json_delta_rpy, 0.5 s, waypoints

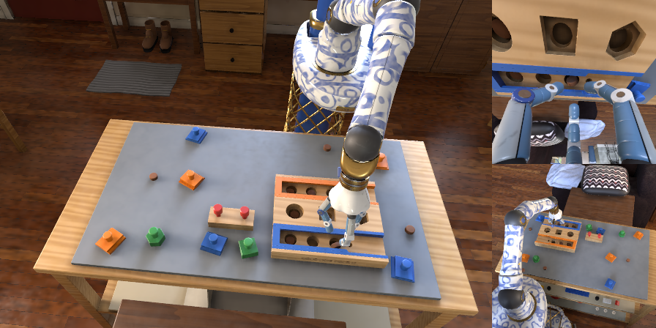R 694 -11 87, 25 1 -97, 41 90 12, 38, tips 0 -27 147, 23 13 147, -23 14 146. Base. Camera 1153 -200 843, -65 -6 -76, -10 99 1

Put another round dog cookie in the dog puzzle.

{"arm": {"position": {"x": -60.9, "y": 187.3, "z": -13.3}, "rotation": {"roll": -0.9, "pitch": 11.9, "yaw": 5.2}, "grip": 0.27, "thumb": {"thumb_x": 0.0, "thumb_y": -0.2, "thumb_z": 0.0}, "index": {"index_x": 0.2, "index_y": 0.0, "index_z": 0.0}, "middle": {"middle_x": -0.2, "middle_y": 0.0, "middle_z": 0.0}}}
